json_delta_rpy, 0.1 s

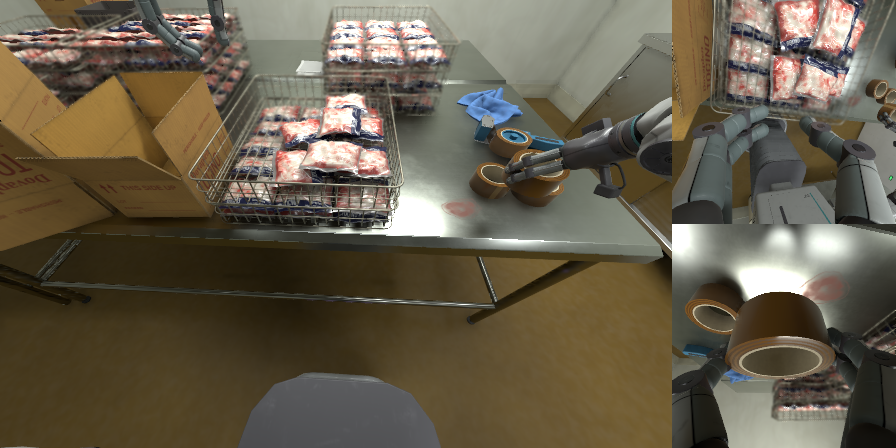R 595 -407 153, 52 9 -85, -19 98 -2, 95, tips 0 -61 145, 12 52 147, -12 51 147. L 611 231 375, 11 -28 -95, 16 -94 29, 34, tips 0 26 146, 12 -25 147, -12 -25 147. Camera 189 4 483, 59 4 -80, 5 -100 -1

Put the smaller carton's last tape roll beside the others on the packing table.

{"right": {"position": {"x": -1.0, "y": -12.1, "z": -22.0}, "rotation": {"roll": 0.2, "pitch": 0.2, "yaw": -1.4}, "grip": 0.64}}
